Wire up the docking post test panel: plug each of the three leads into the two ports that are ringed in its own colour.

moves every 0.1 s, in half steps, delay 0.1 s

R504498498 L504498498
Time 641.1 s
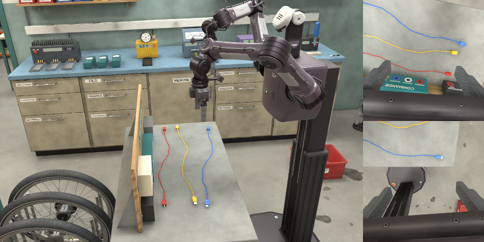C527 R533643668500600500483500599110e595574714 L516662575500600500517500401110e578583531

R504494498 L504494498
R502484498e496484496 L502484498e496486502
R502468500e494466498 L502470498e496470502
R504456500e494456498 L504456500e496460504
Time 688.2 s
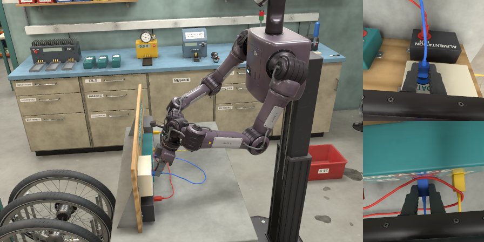C527 R465727597458591497493500600017e536666670 L470700524458591496508500400017e570675542

hold
hold
hold
R502494502 L504494500500500502500
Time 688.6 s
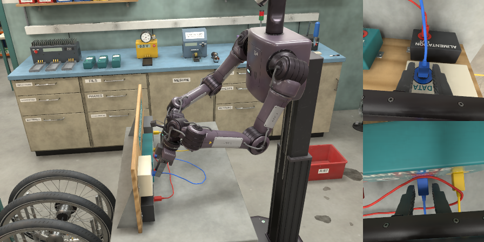C527 R466727597458591497493500600029e537666670 L471700525458591496508500400029e570675542

R512474502 L516478500500500510500
R528456506 L530460500498500520500
R544446515 L542450495498500528500
R556444521 L550452489498500534500
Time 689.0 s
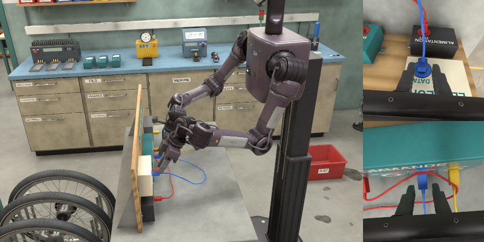C527 R469721598458591497493500600029e539668670 L474694524449586495508499400029e574677544

R562454525 L556470483498500534500
R564468527 L558484483498500532500
R552474523 L546486487498500526500
R534478516 L530484492498502520500
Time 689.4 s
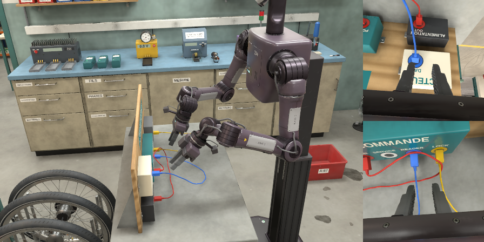C527 R482712603458591497493500600029e553675670 L487688520430571494508499400029e600680535

R514490510 L512490496
L502498500
hold
hold
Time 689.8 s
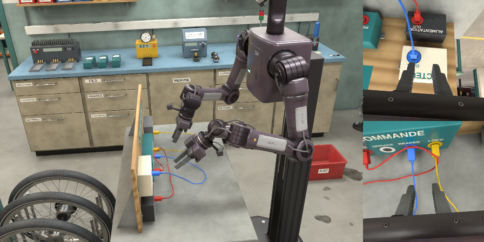C527 R485710604458591497493500600029e559678668 L489686520425566494507499400029e610679532

R480508490500498500500
R452520477
R434538471e406454513
R430552471e410448509
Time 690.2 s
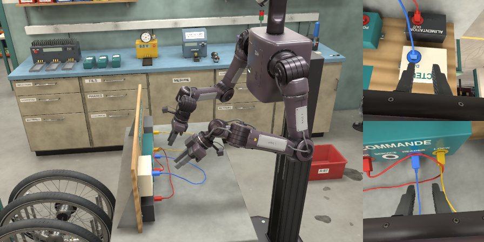C527 R478713601458591497492499600029e552675669 L489686520425566494507499400029e610679532

R444550481e436460505
R466540492
R482532496
R490524500
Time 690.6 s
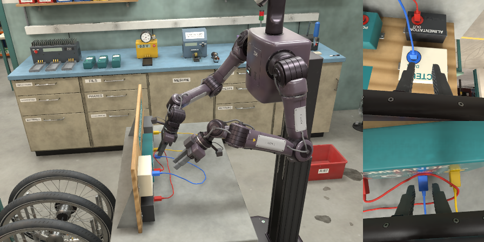C527 R467724597458591497492499600029e538667670 L489687519425566494507499400029e610679532

R494514502
R498508502
R500504502
hold
